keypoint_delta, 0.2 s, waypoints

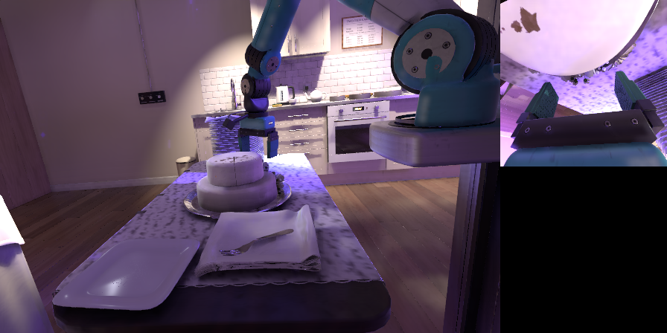R 10 153 779, -5 100 6, -76 -8 64, 94. Camera 266, -2 25 97, 100 9 0

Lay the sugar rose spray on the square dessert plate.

R500521500
